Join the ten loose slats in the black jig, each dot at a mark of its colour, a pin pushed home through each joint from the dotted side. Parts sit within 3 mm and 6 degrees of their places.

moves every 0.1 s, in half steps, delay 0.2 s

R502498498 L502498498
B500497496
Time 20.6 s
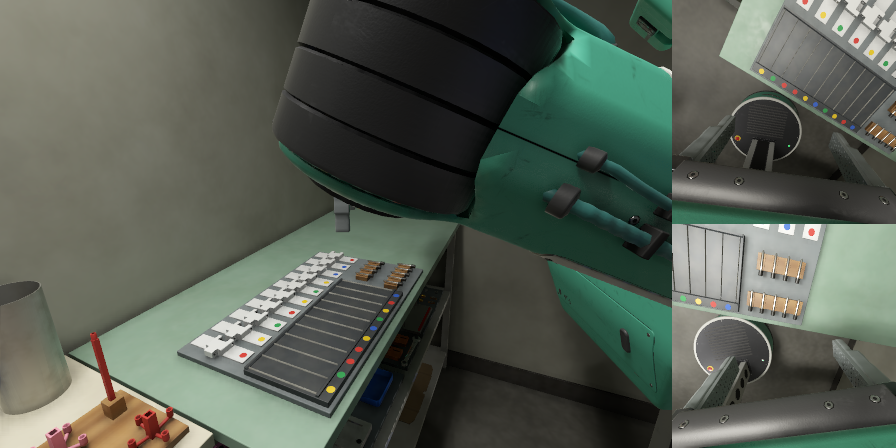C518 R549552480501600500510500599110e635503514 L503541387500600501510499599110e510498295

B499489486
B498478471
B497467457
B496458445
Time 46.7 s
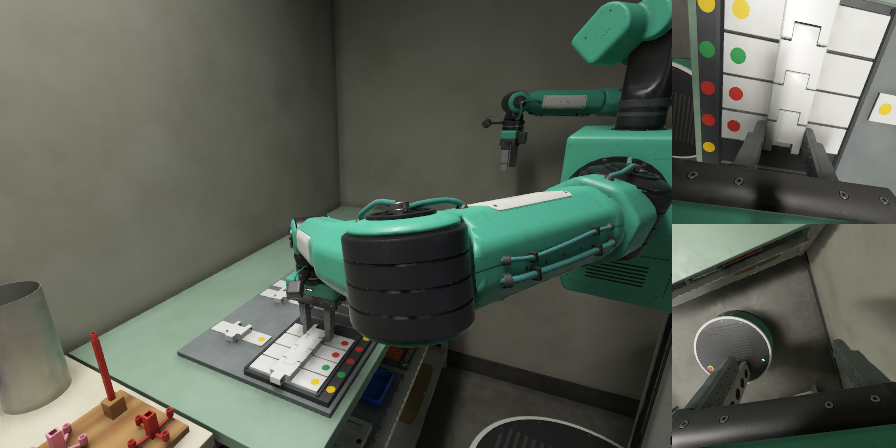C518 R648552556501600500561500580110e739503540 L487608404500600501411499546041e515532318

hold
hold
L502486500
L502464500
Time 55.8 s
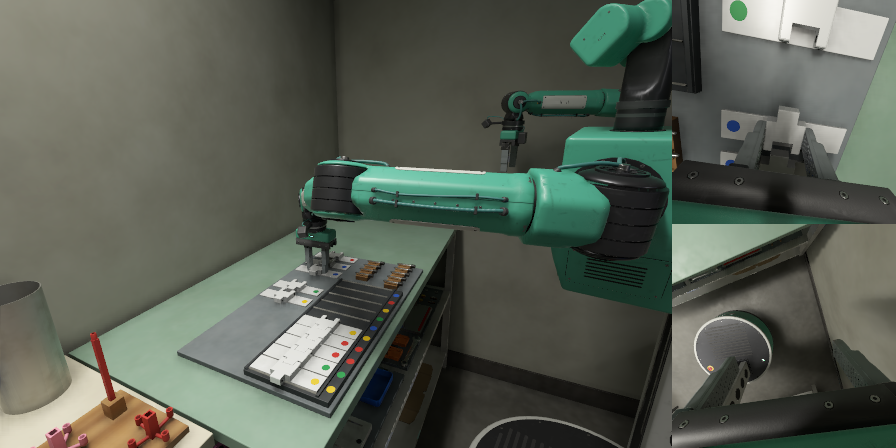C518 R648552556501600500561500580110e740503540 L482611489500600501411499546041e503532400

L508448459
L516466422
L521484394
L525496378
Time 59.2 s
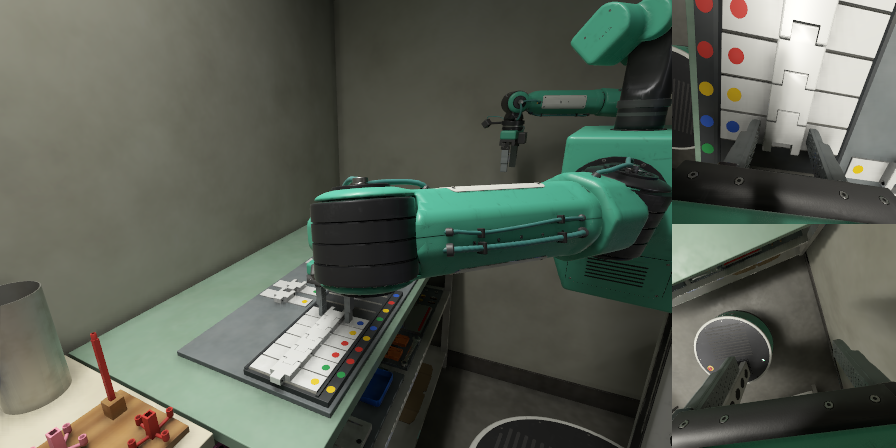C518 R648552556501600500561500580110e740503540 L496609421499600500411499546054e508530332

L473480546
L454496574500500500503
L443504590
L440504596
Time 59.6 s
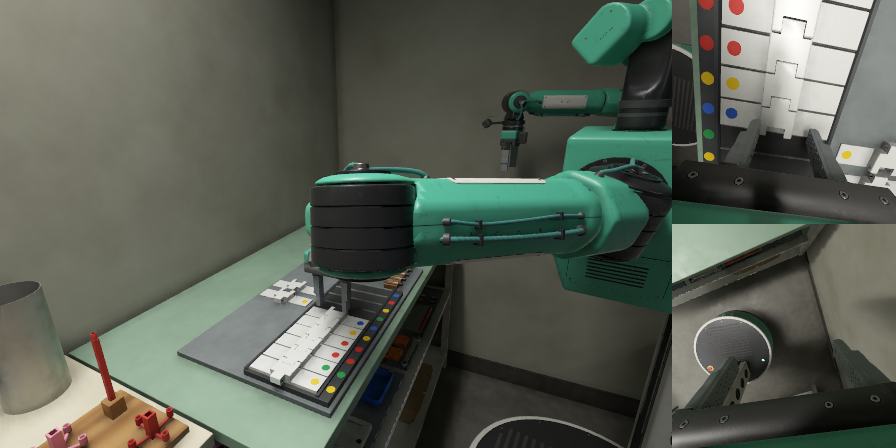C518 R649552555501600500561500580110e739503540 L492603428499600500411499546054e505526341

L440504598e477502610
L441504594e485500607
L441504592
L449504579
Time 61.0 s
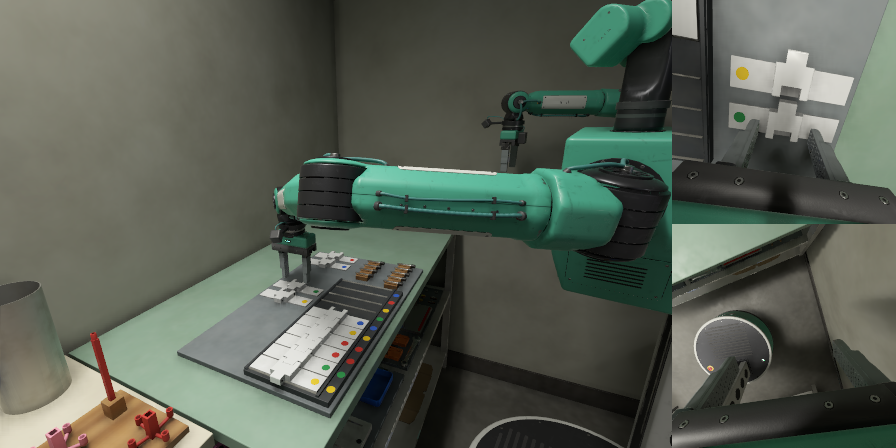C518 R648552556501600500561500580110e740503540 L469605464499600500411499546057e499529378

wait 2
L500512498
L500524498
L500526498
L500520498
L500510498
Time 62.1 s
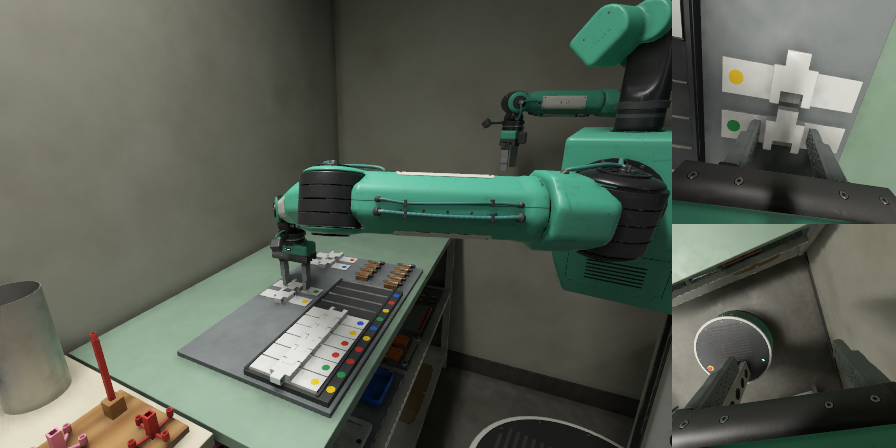C518 R648552556501600500561500580110e740503540 L469611464499600500411499546042e499531379

L501496496
L501472496
L505448493
L529448468
L557468436
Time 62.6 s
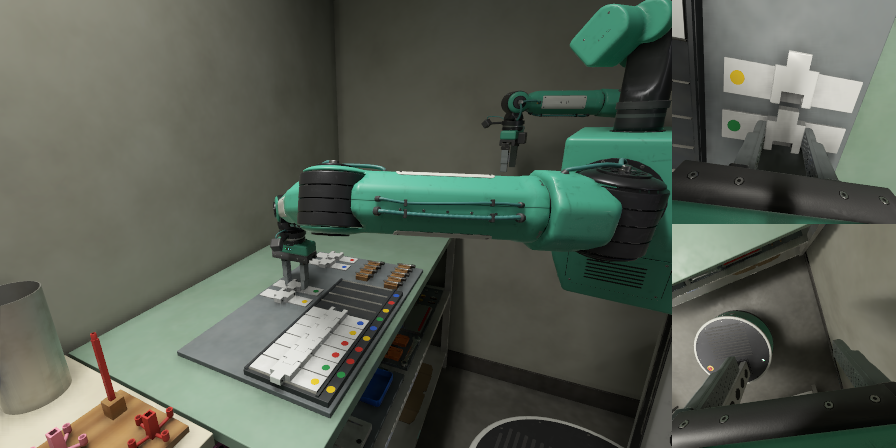C518 R648553556501600500561500580110e740503540 L469609463499600500411500546041e499531378

L579486411e505482404
L589496399500498498500e512484397
L593502395
L590504401498500498500
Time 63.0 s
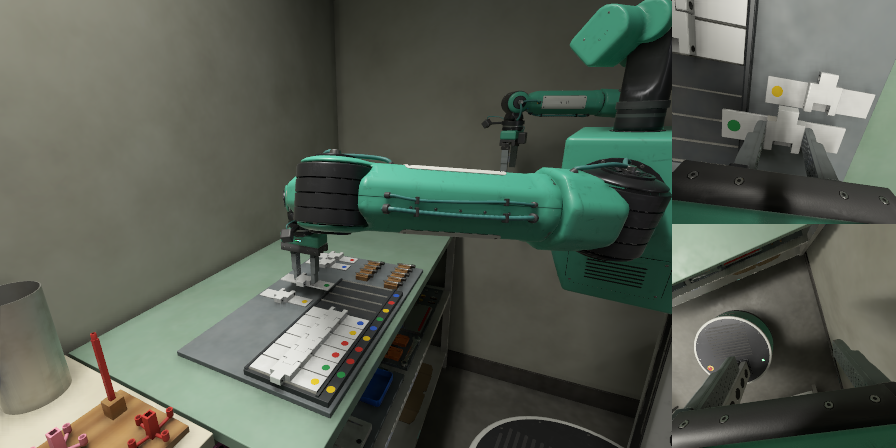C518 R648552556501600500561500580110e740503540 L481602450499600501411499546041e501524358

L573500422
L551500445
L527500472
L510500489
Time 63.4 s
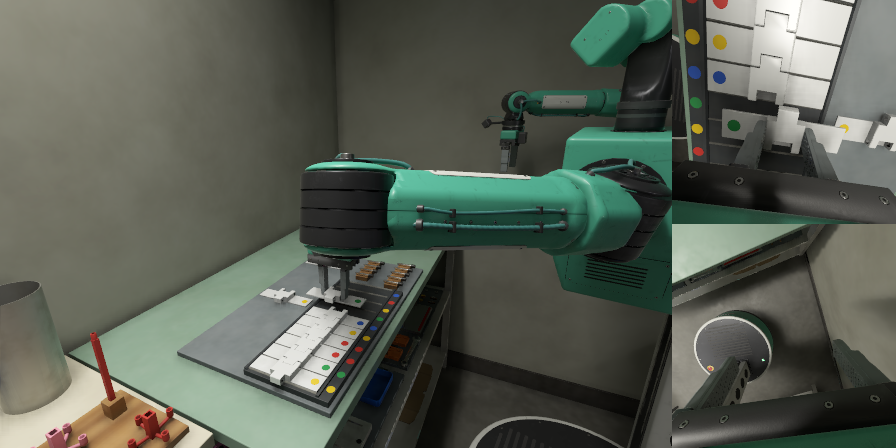C518 R648552555501600500561500580110e740503540 L497602433499600501411499546041e504525343

hold
hold
L500504498
L500510498
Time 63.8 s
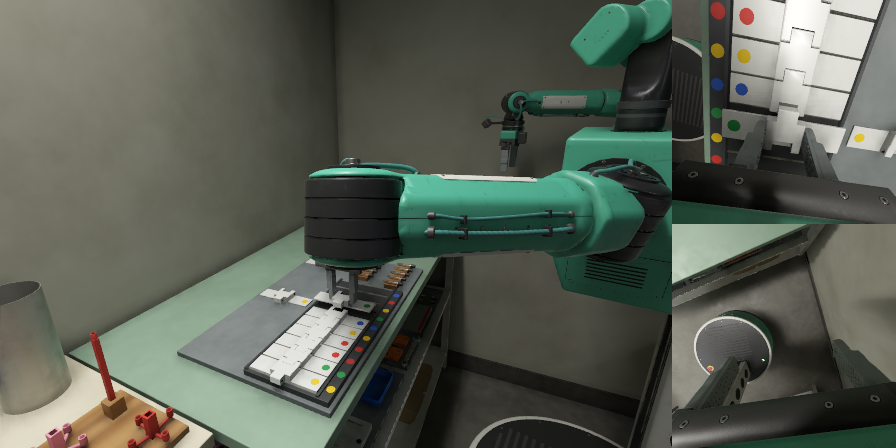C518 R648552556501600500561500580110e739503540 L500603430500600500411500546041e505526340

L500516498
L502518498
L502518498e496500510
L500516498
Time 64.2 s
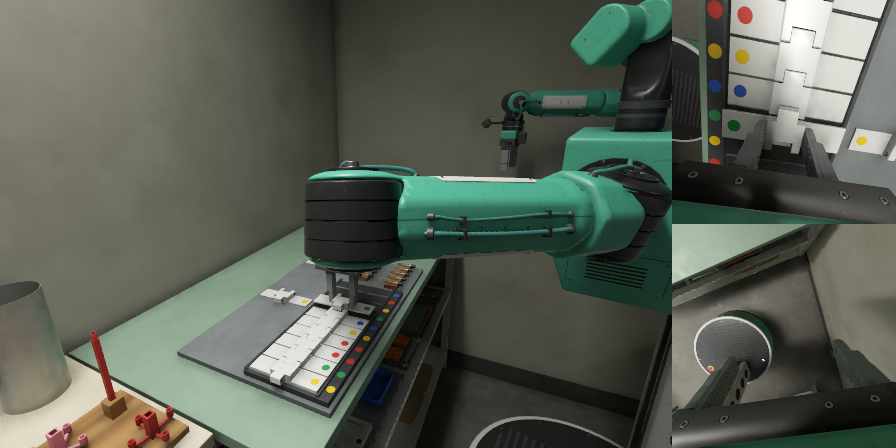C518 R648552556501600500561500580110e739503540 L500605430500600500411500546041e505527340

L500510498
hold
hold
L500500498500500500513
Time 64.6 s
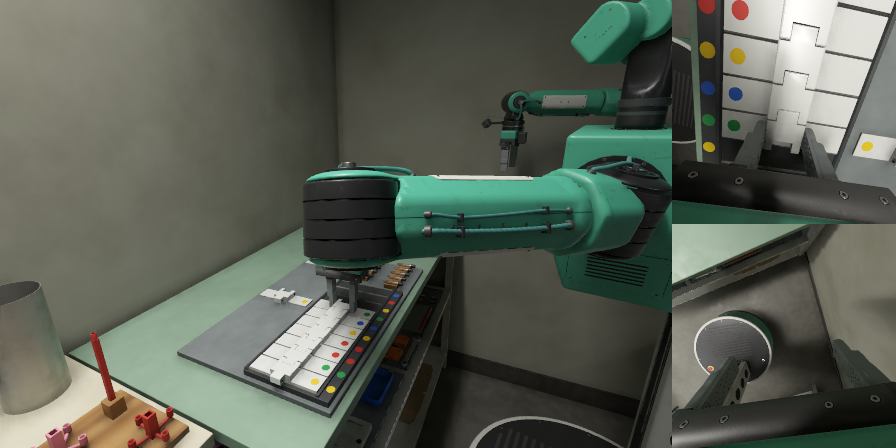C518 R648552556501600500561500580110e740503540 L500608430500600500411500546041e504527341

hold
hold
hold
L502494498
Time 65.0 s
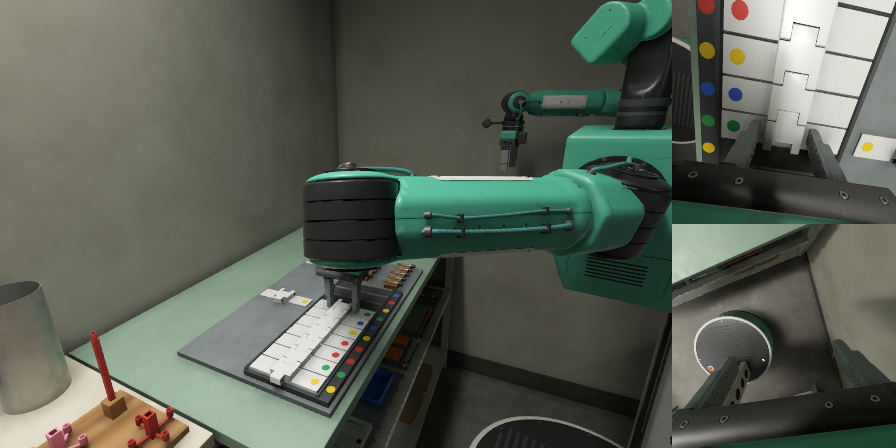C518 R648552556501600500561500580110e740503540 L500609430500600500411500546054e504527341

L502478498
L496462501
L465470519
L427488539500500500503
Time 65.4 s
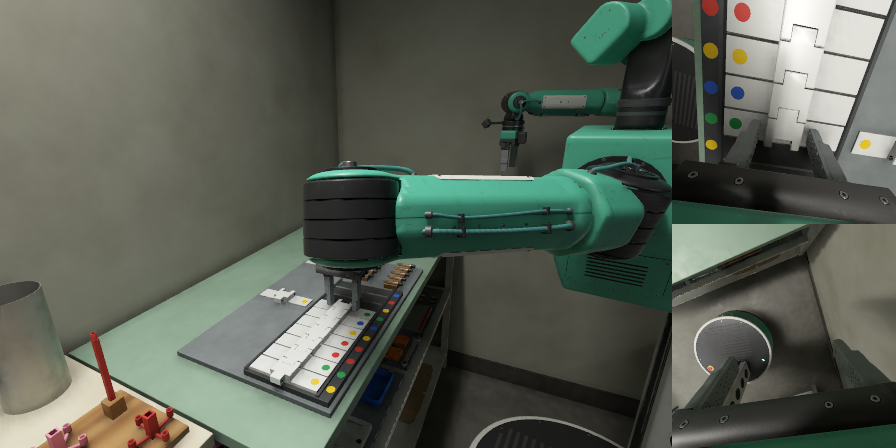C518 R648552556501600500561500580110e740503540 L500606430500600500411500546054e505527340

L402504556e481498570
L393510562e482500578
L391508562
L398506559502500502500
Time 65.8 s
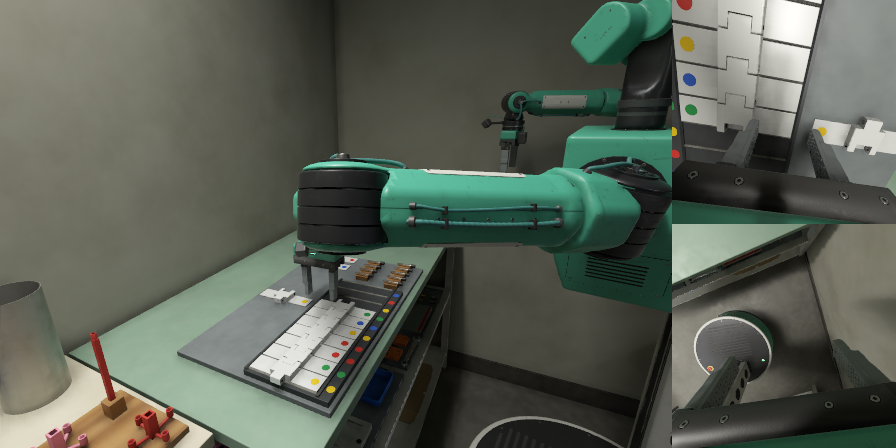C518 R648553556501600500561500580110e739503540 L481604440500600500411500546057e501526353

L418504546
L442504531
L472502514
hold
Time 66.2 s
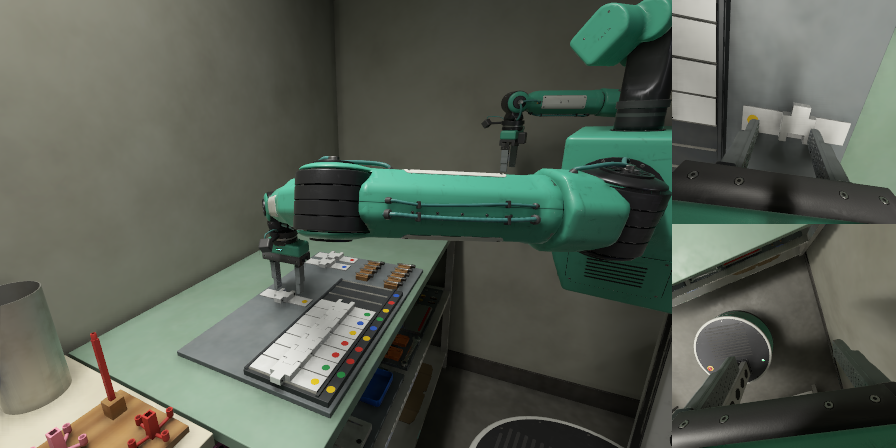C518 R648552556501600500561500580110e740503540 L463606450500600500411500546057e499529367

hold
hold
L502512498
L502524500
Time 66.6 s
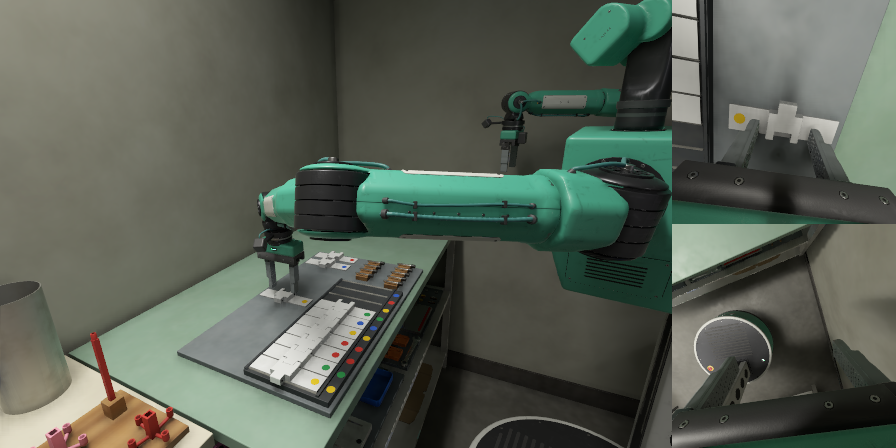C518 R648552556501600500561500580110e740503540 L462606451500600501411499546057e499529368

L502526498
L500518498
L500510498
L500504498502500500474
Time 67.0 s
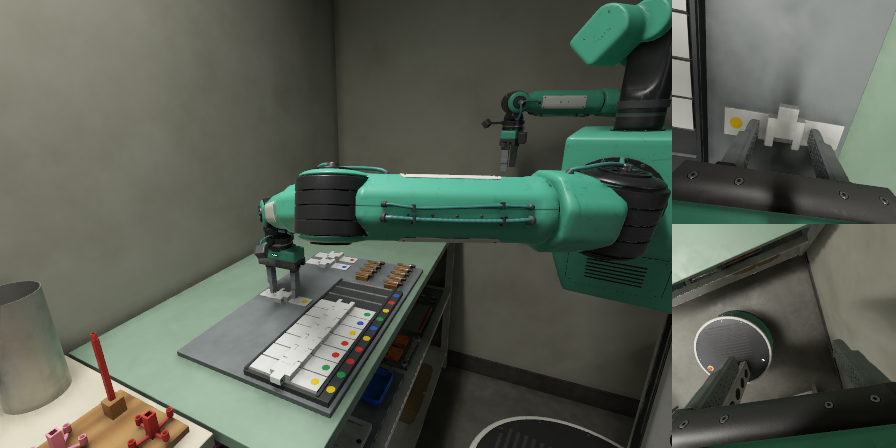C518 R648552556501600500561500580110e740503540 L462610451500600500411499546057e499531368

hold
hold
hold
L502494498
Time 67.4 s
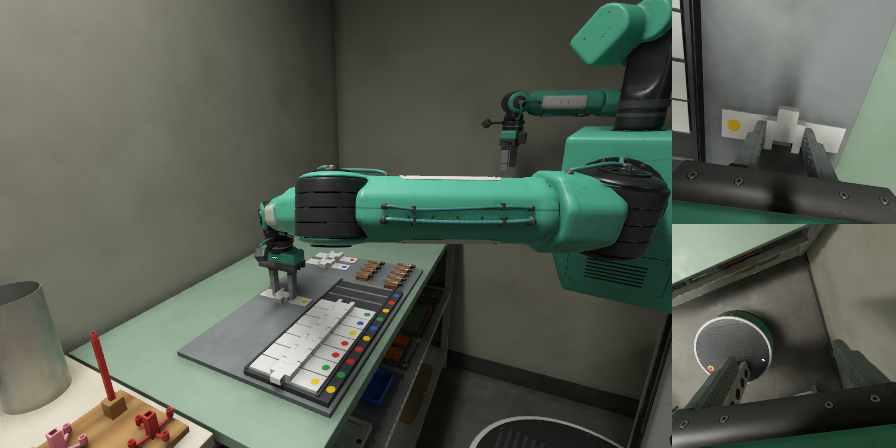C518 R648552556501600500561500580110e740503540 L462611451500600501411499546041e499532368

L502472498
L507448497e503470494
L539450486
L579468474498500500500
L609488464
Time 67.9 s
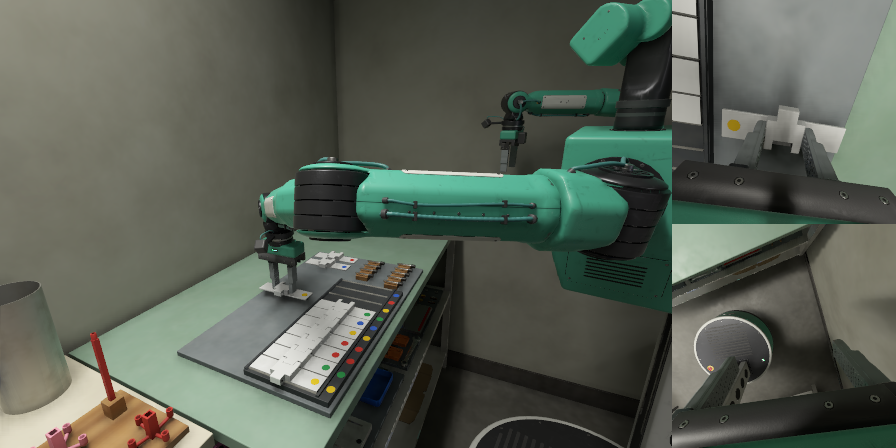C518 R648552556501600500561500580110e740503540 L463604451499600501411499546041e499529367

L620496460
L626502459
L622502460499498496500e509494457
L596500468e506496473
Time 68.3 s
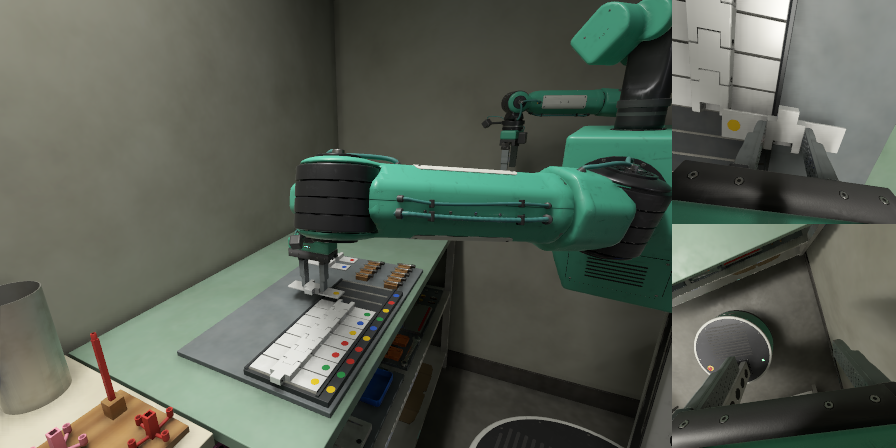C518 R648552556501600500561500580110e740503540 L489603443499600501411499546041e501525353

L566500478498500498500e504494486
L534500489e501498492
hold
hold
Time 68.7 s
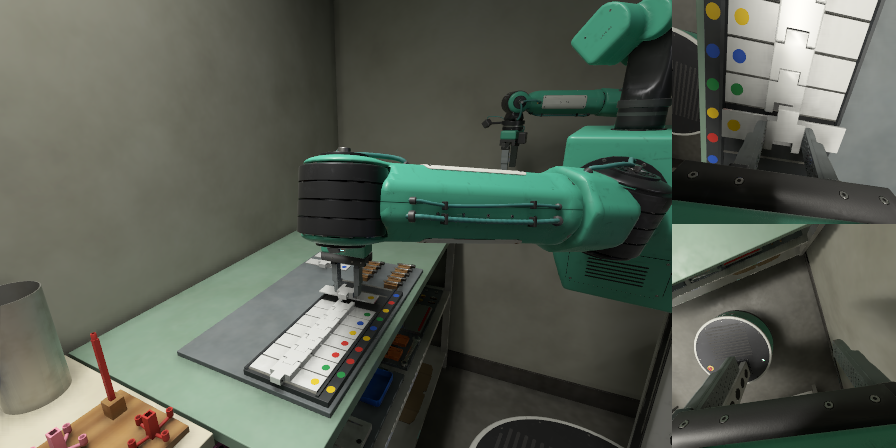C518 R648552556501600500561500580110e740503540 L504603438500600500411500545041e502524349

hold
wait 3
L502498500
hold
hold
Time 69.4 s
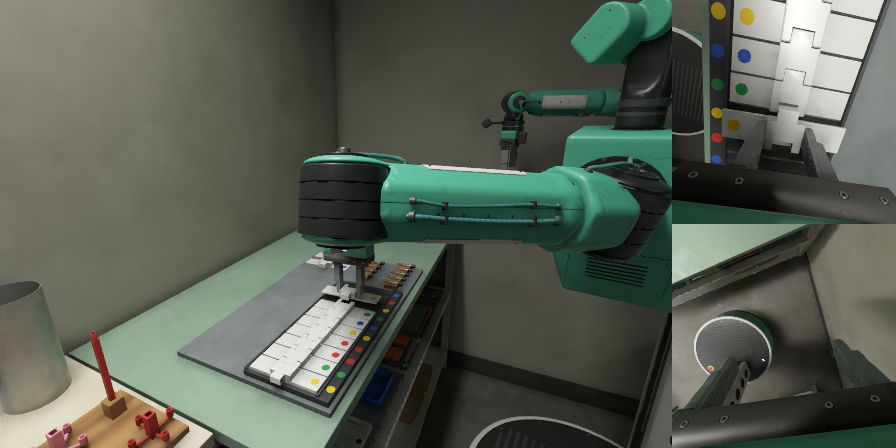C518 R648552556501600500561500580110e740503540 L504603438501600500411501545041e502524349

hold
L502504498502500502500
L502508500
L502514500
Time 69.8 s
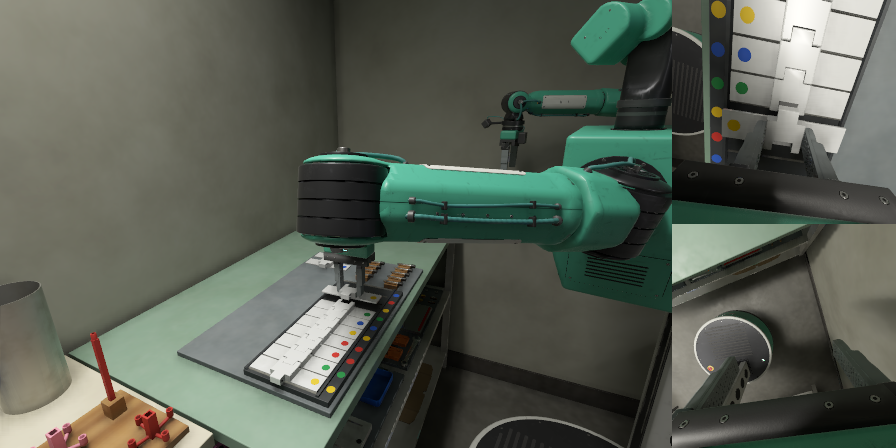C518 R648552556501600500561500580110e740503540 L505603439500600500411500545041e502524349

L500518498
L501520496
L500516498
L500508498
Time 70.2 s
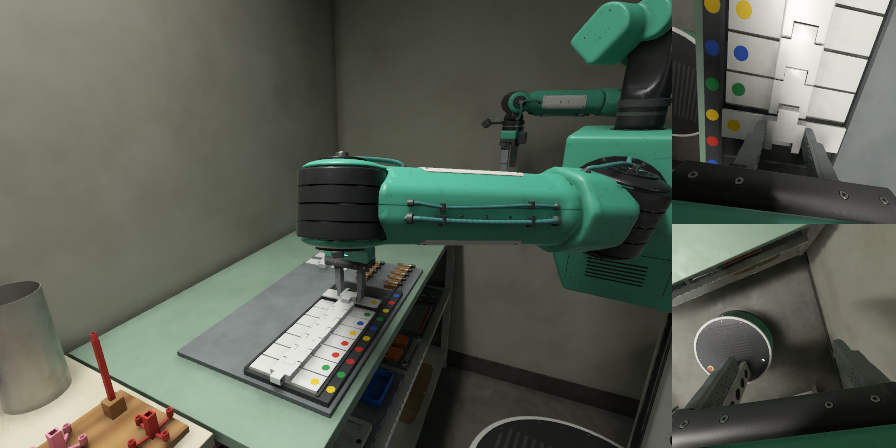C518 R648552556501600500561500580110e740503540 L505606439500600500411500545041e502525350

hold
hold
L502500498500500500513
hold
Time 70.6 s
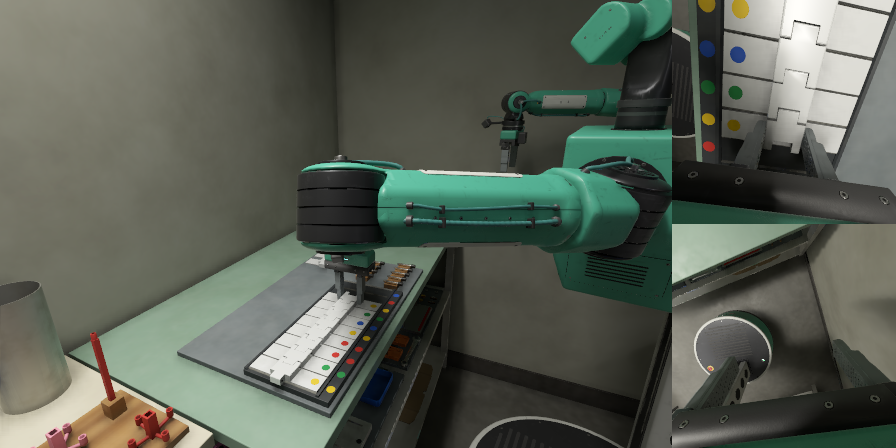C518 R648552556501600500561500580110e740503540 L504608439499600500411499546041e502526350

hold
hold
L500494498
L500476498
L499462506
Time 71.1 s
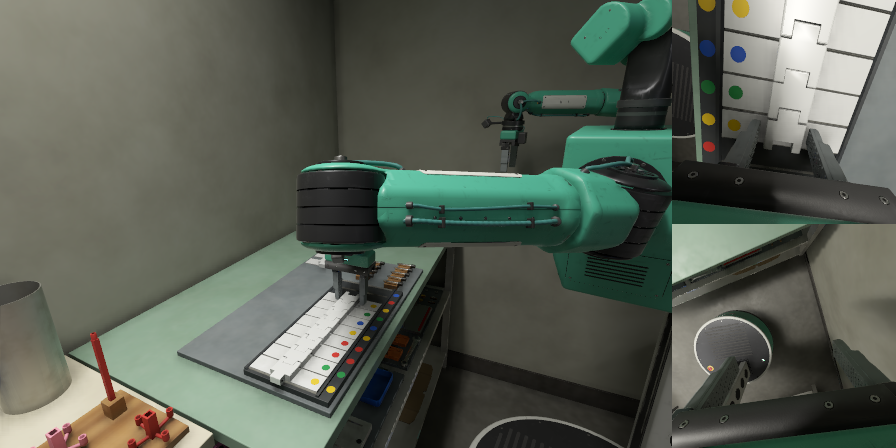C518 R648552556501600500561500580110e740503540 L505608439499600500411499546054e502526350

L495470544
L490488588500500500503e485488593
L485502619e485494623
L484504631e491502632
